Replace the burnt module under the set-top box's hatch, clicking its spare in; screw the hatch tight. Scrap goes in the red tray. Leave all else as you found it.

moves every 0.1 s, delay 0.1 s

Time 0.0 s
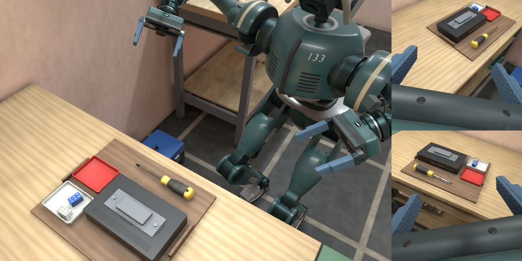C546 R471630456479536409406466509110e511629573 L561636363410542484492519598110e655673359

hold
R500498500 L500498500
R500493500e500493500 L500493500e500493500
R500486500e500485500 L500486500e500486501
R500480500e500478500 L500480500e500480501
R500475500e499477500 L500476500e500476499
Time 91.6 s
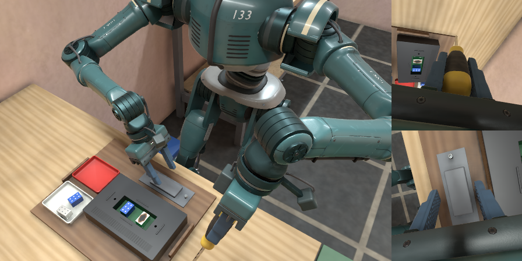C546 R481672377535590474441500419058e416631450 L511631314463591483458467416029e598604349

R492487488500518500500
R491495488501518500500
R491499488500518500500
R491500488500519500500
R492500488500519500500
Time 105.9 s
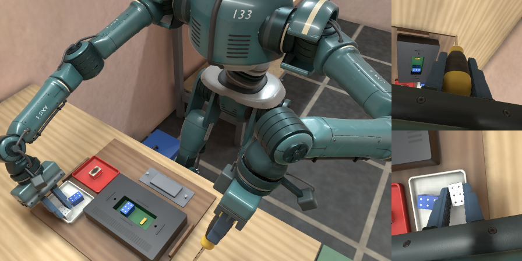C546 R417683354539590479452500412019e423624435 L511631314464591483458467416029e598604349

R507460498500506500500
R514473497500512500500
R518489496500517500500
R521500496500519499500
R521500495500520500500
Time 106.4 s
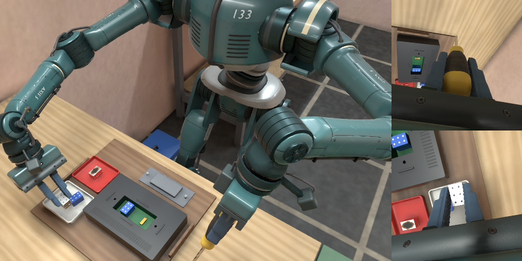C546 R423670353534590471435500424019e416623444 L511631314463591483458467416029e598604349

R521500496500520500500
R522499496500519500500
R521500496500519500500
R521500496500520500500
R520500497500520499500
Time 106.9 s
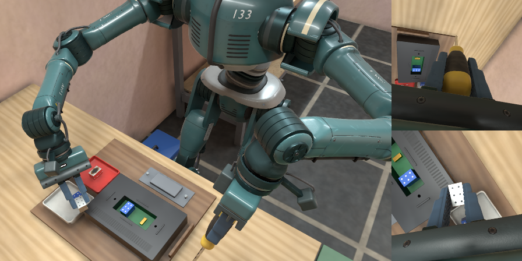C546 R434670351521589461413499451019e415624447 L511631314464591483458467416029e598604349

R520499497500519499500
R521500497500519500500
R521500496500520501500
R521500497500520500500
R520499497500520500500
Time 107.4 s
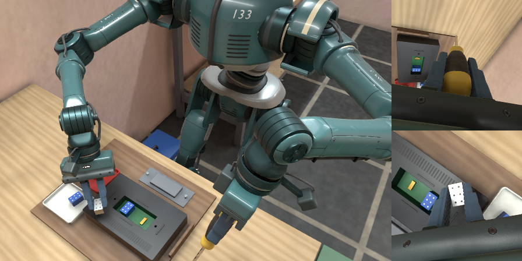C546 R445670349507589455401500485019e417625444 L511631314464591483458467416029e598604349

R520500498501520500500
R521500497501520500500
R521500498500519500500
R521500498500519500500
R520500498500520500500
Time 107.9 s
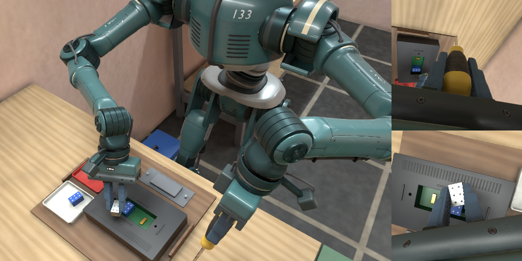C546 R456670348491589456402500520019e424626436 L511631314464591483458467416029e598604349

R521500498500520500500
R520500499500519501500
R518501499500517501500
R514508499500513500500
R509517500500508500500
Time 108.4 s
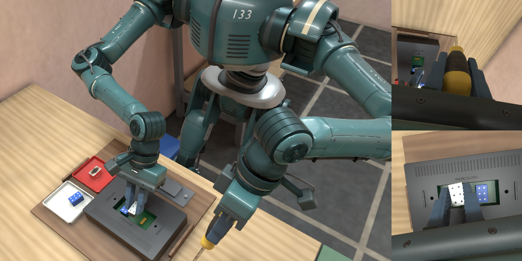C546 R466671347477589461414500551019e434628428 L511631314464591483458467416029e598604349

R504520500500503500500
R501518500
R500511500
hold
hold
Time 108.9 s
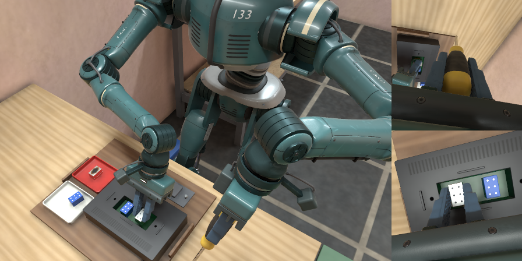C546 R468679347475589462417500555019e436631428 L511631314463591483458467416029e598604349

hold
R500502500
R500505500
R500507500
R500506500
R500506500
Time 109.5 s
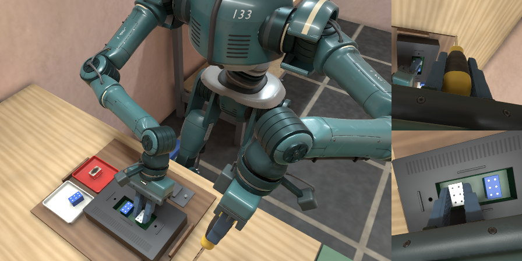C546 R467680347475589462417500555019e436632428 L511631314464591483458467416029e598604349

R500507500
R500508500
R500509500
R500509500
hold
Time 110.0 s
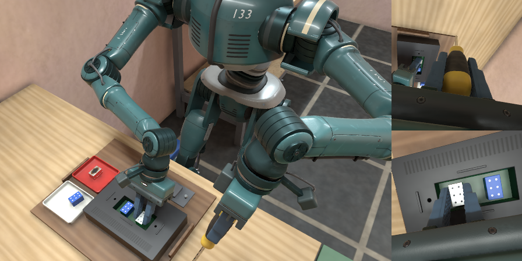C546 R467682347475589462417500555019e437633428 L511631314463591482458467416029e598604349

hold
R500504500
R500502500
R500500500
R500498500
hold
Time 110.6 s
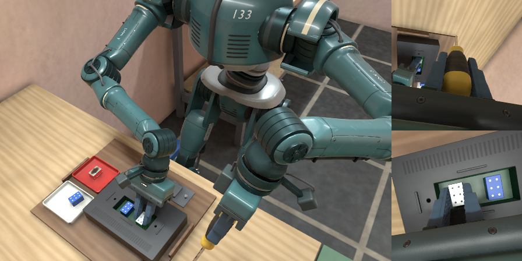C546 R467682347475589462417500555019e437633428 L511631314464591483458467416029e598604349

hold
R500498500500501500511
hold
hold
hold
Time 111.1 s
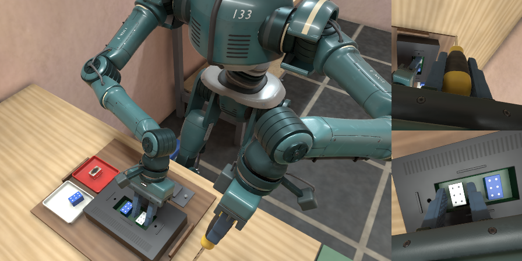C546 R467682347475589463417500556030e437633428 L511631314463591483458467416029e598604349

R500499500
R500489500
R500477500500499500528
R501468502500496500500
R502467504500493500500
R503478507501488500500
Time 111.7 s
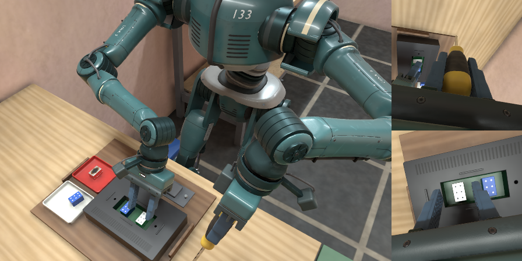C546 R468670348477589461414500551053e434628428 L511631314463591483458467416029e598604349

R504491510501483500500
R506498512500481500500
R506499511500481499500
R506499511500481499500
R506499512500481500500
